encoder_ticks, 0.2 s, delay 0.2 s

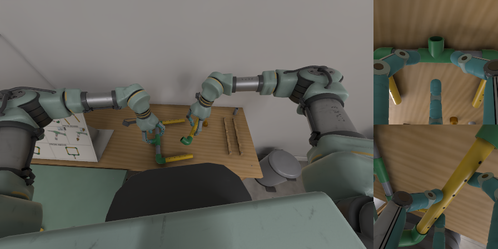R joints 88 35 -101 106 -107 72 -13, 475 -83 97, -1 32 -95, -48 -83 -28, 56, tips 0 3 140, 42 31 147, -41 33 146. L joints 86 32 -101 107 -121 91 82, 453 116 69, -5 -5 -100, 83 55 -7, 48, tips 0 32 147, 28 -16 147, -28 -16 147. Torso joints 374. Base. Head -7 53. Camera 101 -9 601, 60 -7 -80, -12 -99 0
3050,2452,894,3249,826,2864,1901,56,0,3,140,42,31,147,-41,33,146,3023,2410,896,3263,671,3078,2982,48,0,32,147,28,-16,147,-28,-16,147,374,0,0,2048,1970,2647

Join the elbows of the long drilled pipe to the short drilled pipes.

3113,2349,783,3248,733,2953,1846,41,0,26,120,36,8,144,-36,10,143,3023,2410,896,3263,671,3078,2983,49,0,32,147,29,-17,147,-28,-16,147,374,0,0,2048,1969,2647
